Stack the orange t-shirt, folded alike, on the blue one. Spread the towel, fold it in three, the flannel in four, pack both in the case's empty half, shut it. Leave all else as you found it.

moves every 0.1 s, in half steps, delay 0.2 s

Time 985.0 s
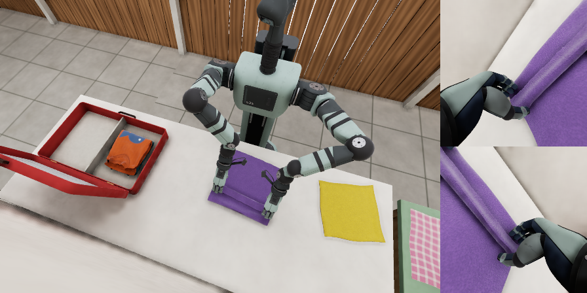C561 R508765344499600498464498407042t513512604i518566606m503567605r490567602e484663390 L559764318499600499542502591042t513488605i518433605m503433605r489433602e627679349

R499500502
hold
R499502502503500499500 L499502502503500499500
R498506499512500496500 L498504499510500495500
R499508497520498492500 L497508497518500491500
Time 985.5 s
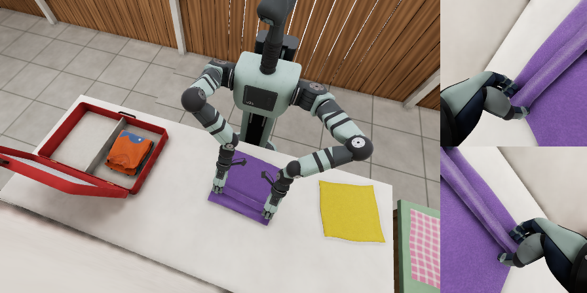C561 R508764344500600500464500407042t513512604i518566606m503567605r490567602e483663390 L559764318500600501542499591042t513488605i518433605m503433605r489433602e627679349

R500506500517498493500 L499508502518500491500
R503504509512500496500 L503504511513500494500
R509502528 L509502528
R515502543503500499500 L515500543
R517502550 L519500549
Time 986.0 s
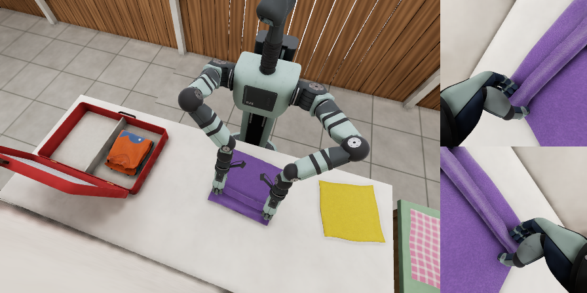C561 R509766346505599513465513407042t513512604i518567606m503567605r490567602e481663391 L560766320506599512542486590042t513488605i518433605m503433605r489433602e624678348

R518502546i500500499 L519500544
R517502544 L515502543
R515500543e509496499 L516500541
R513496542e508494501 L516494541
R514490541e509488503 L516490541
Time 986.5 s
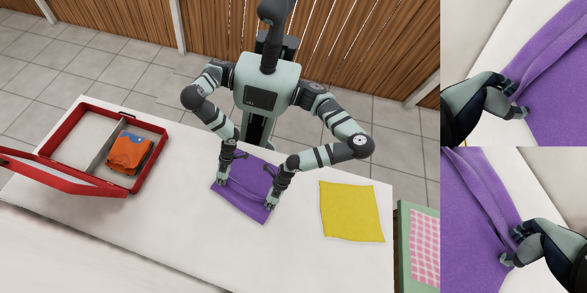C561 R513765358505599513465514407043t513512604i518567605m503567605r490567602e483661391 L564765331506599512542487590042t513488605i518433605m503433605r489433602e628676350

R511482531497500501500 L513482532
R508474522 L509474522497500501500
R506468515495500503500 L505468516495500503500e516488510
R504466512492500504500 L504466512493500502500e516486510
R504470508492500504500 L504470508493500502500
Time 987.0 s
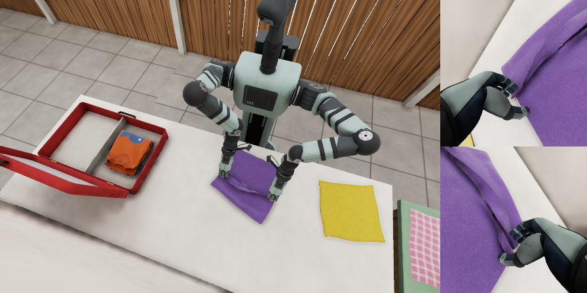C561 R516760365504599511465511407043t513512604i518567605m503567605r490567602e486656393 L567760338505599510542489590043t513488605i518433605m503433605r489433602e632673352

R503476505495500503500 L501476504493500502500
R499488502 L499488502
R499498502498500499500 L499496502
hold
hold
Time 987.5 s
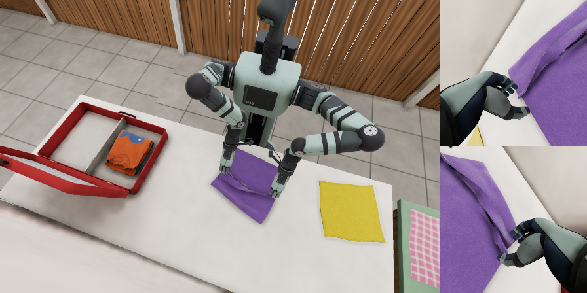C561 R516755365502600506465507407043t513512604i518567605m503567605r490567602e488651395 L568754339503600506542493591043t513488605i518433605m503433605r489433602e633671353

R492502487509498497500 L486500497504502499500
R482502471519496494500 L472500490509504497500
R474506459527494490500 L459502484515506492500
R472510457529492489500 L451502482516508491500
R475512460527492490500 L449502481516508491500
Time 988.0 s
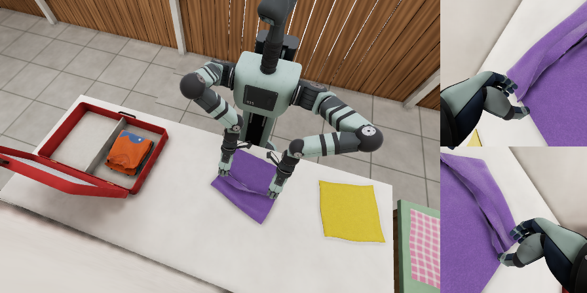C561 R514755361506598518467519407043t513512604i518567605m503567605r490567602e480653397 L563754337506599512544486589043t513488605i518433605m503433605r489433602e629669352

R482514471522492492500 L449502481515506492500
R487520481515494494500 L449502481515506494500
R491526489511494497500 L449504483513506494500
R494530492509496499500 L453506484510504495500
R496530494507496498500 L458508488508504496500
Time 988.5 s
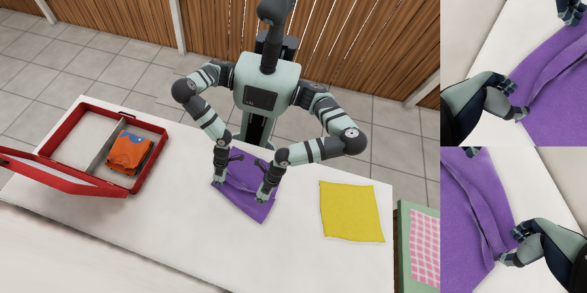C561 R509759354510593536475537411043t513512604i518567605m503567605r490567602e475659396 L550755332514596525548471583043t513488605i518433605m503433605r489433602e613668349

R497526497 L468506489505502497500
R499522502 L477504494503502497500
L488502498
hold
hold
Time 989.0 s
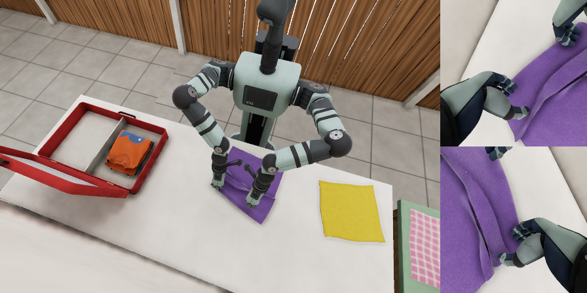C561 R508765353511591539477540412042t513512604i518567605m503567605r490567602e475663393 L543756329518594529548466581043t513488605i518433605m503433605r489433602e604669348

Ri500500501
hold
hold
R497502495 L498502499
R494502487 L496504499
R490502480 L494506498
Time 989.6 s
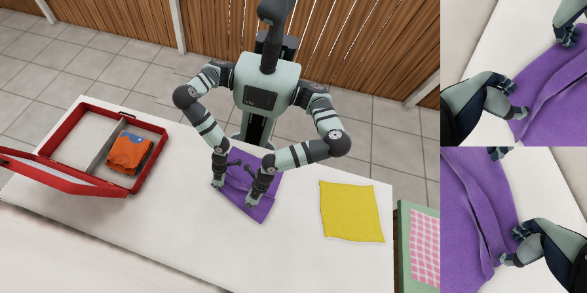C561 R508765353510592539476540412042t513512604i518566606m503567605r490567602e476663393 L543756329518594529548466581043t513488605i518433605m503433605r489433602e604669348

R487502475 L493506496
R488502473m500500501e499512496 L493506496
R488502473 L492506497
R487502475 L492506497
R486502474i500501499m500501500 L491506495
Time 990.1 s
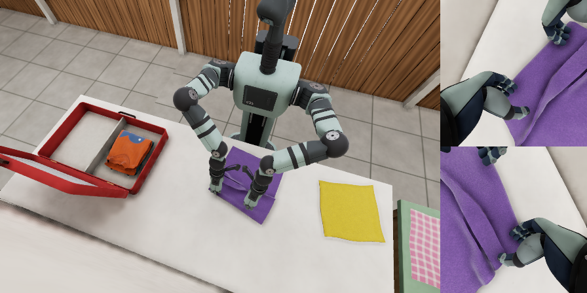C561 R505765346511591539476540412042t513512604i518566606m503566606r490567602e476665392 L541757328518594529548466581043t513488605i518433605m503433605r489433602e601671348

R488502473 L493506496
R488502473 L492506497
R487502477 L492506497
R488502479m500502500 L494506498
R492502485i500502501 L496504499
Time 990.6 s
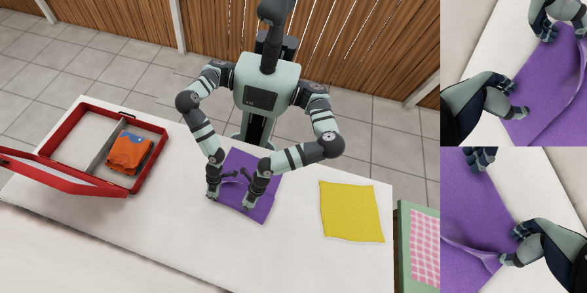C561 R502765339510591539476541412042t513512604i518566605m503566605r490567602e477667391 L539758326518594529548466581043t513488605i518433605m503433605r489433602e599672348

R496502488 L496504499
hold
hold
R499502502
hold
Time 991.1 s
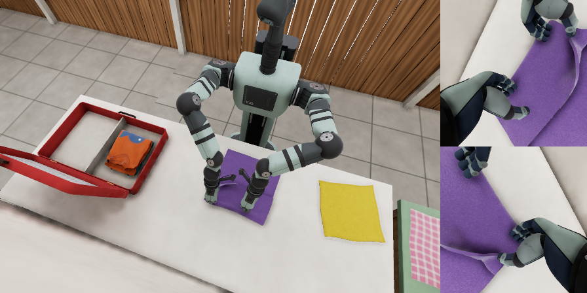C561 R501765336510591539477540412042t513512604i518566606m503567605r490567602e478668390 L538759326518594529548466581043t513488605i518433605m503433605r489433602e598672347

R499500502 L502500501
R501494504 L509494503
R503490509 L520490504497500501500
R508492515 L531488508494498504500
R511496523i500499500m500499500 L538488513494498504500e549496499
R514500528 L542488514492498504500
R514500532 L541490516492496504500
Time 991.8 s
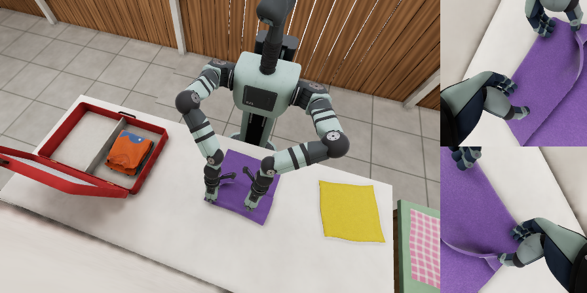C561 R502763339510591539476540412043t513512604i518568606m503568605r490567602e477666391 L543756327515595526548469582043t513488605i518433605m503433605r489433602e606670348

R513502536 L540492518492496504500
R513502536 L540494520492496504500
R515502537497502501500 L542494520490496505500
R515498537495502503500 L542496520489496507500
R516498539491504501500 L542496520489496507500
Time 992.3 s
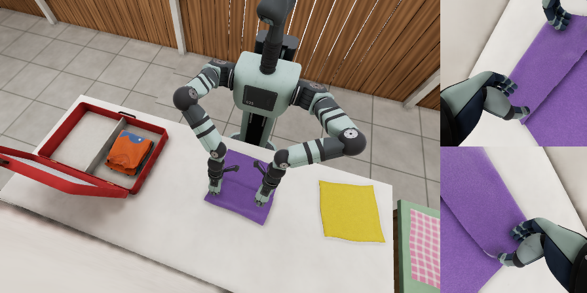C561 R505763347510592538476540411042t513511604i518567606m503567605r490567602e476663393 L554754331511598519547478586043t513488605i518433605m503433605r489433602e618669349

R516496541489506503500e490490511 L542496520487494506500
R516490541486506504500 L539498522487492506500
R516484539481508506500 L537498521487492506500
R520478536477508507500 L532498517488496504500
R519476532473506510500 L523500514488498504500
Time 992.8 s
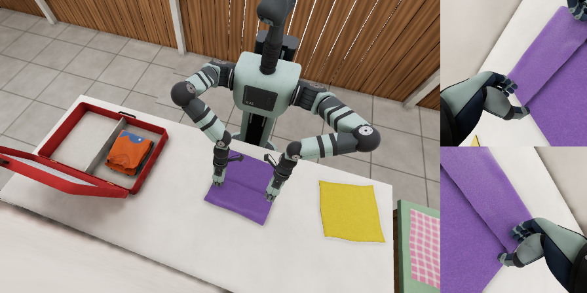C561 R509761357509596527470528409042t513511604i518567606m503567605r490567602e475659396 L564753336504600509543490590043t513488605i518433605m503433605r489433602e630669353

R515474524473506510500 L514502509491500503500
R513476519475504511500 L508502507492500504500
R511478512478504508500 L505502504495500503500
R508484509483502507500 L503502503496500501500
R503492505
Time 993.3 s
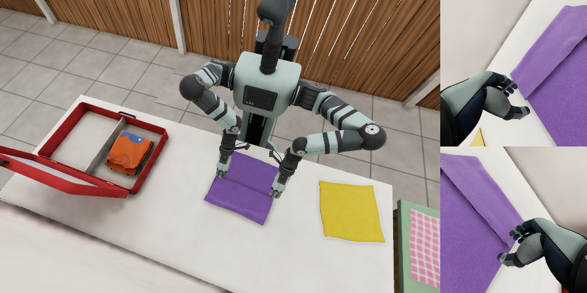C561 R513754361501600504465504407042t513511604i518567606m503567605r490567602e485652396 L568753337500600501542499591043t513488605i518433605m503433605r489433602e635670354

R499498502497500501500
hold
R499502502
B499500500
B491501499
B476503499
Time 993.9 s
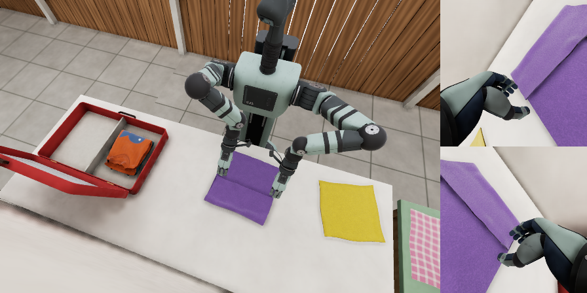C561 R514753361500600500464500407042t513511604i518567606m503567605r490567602e488651396 L568753337500600500542500591043t513488605i518433605m503433605r489433602e635670354

L502498507 B461505498
B450507497
B448507497
B451507497
B464505498
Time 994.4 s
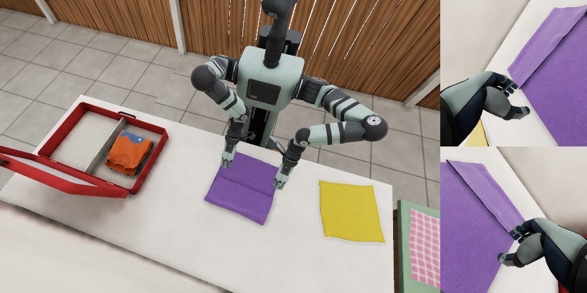C561 R521753378500600500464500407042t513511604i518567606m503567605r490567602e497651414 L575753353500600500543500590043t513488605i518433605m503433605r489433602e643670371

B480503499
hold
hold
hold
hold
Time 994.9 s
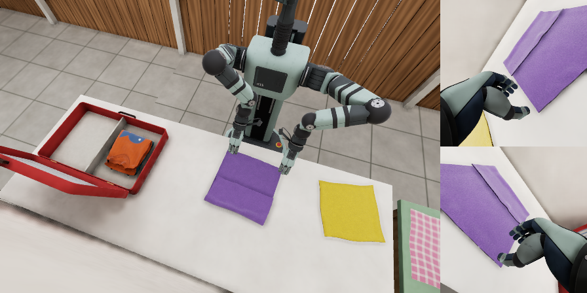C561 R527753389500600500463500407042t513511604i518567606m503567605r490567602e501651423 L581753364500600500543500590043t513488605i518433605m503433605r489433602e648670380

hold
L501500504
hold
hold
hold
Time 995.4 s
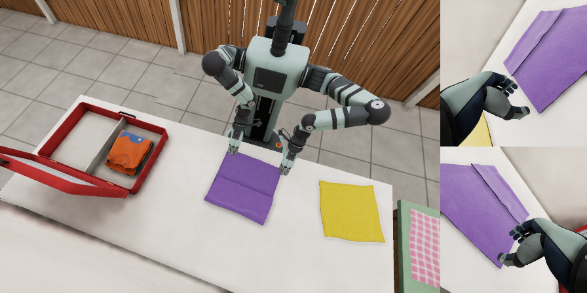C561 R527753389500600500463500407042t513511604i518567606m503567605r490567602e501651423 L581753364500600500543500590043t513488605i518433605m503433605r489433602e648670380

R499502504i500499500m500499500 L499502504
R492510504497500501500t500504501i500496500m500496500r500496500 L492510504497500501500t500496500i500504500m500504500r500504500
R486520504496500501500t500503500i500498499m500499499 L485520506495500503500i500502500m500501500
R480530502493500502500t500510499i500494499m500497499 L479530506495500503500t500490499i500505500m500503500
R478536501493502502500t500502500i500499500m500498500 L478536508494500504500t500498500i500502500m500502500
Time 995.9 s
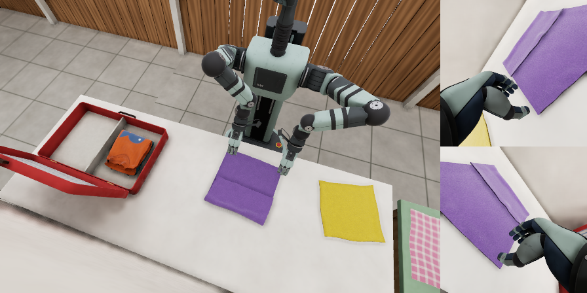C561 R525755389499600499463499407038t513514605i518564606m503564605r490564602e501653422 L579755364500600498543502590038t513486605i518435605m503436605r489436602e646671379

R485540501t500503500i500498500m500499500 L484542505495500503500t500495500i500503500
R491542503497500501500t500509498i500494499m500496499 L490544505t500502500i500500501
R493542502t500499500i500501500m500500501 L492542504t500502500i500499500
R496538501i500502500m500500501 L495536503i500499500
R497530501 L497530503
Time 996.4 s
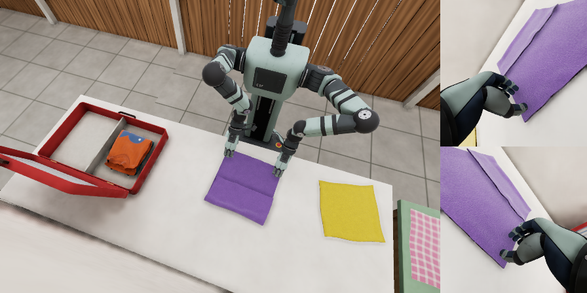C561 R521765389498600495463495407025t513522603i518559605m503561604r490563602e502661417 L575765365498600495543505590032t513482604i518437606m503437605r489437602e639677375

R499522502 L499522502
R501514503 L499512502
L501508503
Rt500498501
Rt500497501
